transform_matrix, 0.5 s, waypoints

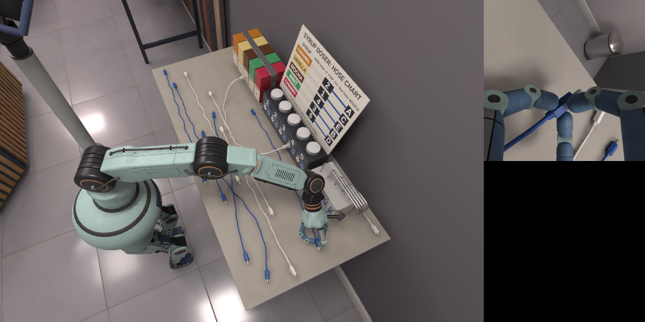R 592 -458 56, -8 -66 -75, -91 -25 32, 14, tips 0 -16 132, 11 6 131, -14 8 133. Base. Camera 246 -564 1086, 20 45 -87, 91 -40 -1
matrix: 0.399 -0.913 -0.081 0.592 -0.710 -0.252 -0.657 -0.458 0.580 0.320 -0.749 0.056; gripper: 0.014; thumb: 0.000 -0.016 0.132; index: 0.011 0.006 0.131; middle: -0.014 0.008 0.133
base: 0.000 0.000 0.000

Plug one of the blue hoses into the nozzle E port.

matrix: 0.500 -0.866 0.018 0.589 -0.613 -0.368 -0.699 -0.440 0.612 0.338 -0.715 0.070; gripper: 0.000; thumb: 0.000 -0.011 0.129; index: 0.007 0.004 0.129; middle: -0.007 0.004 0.129
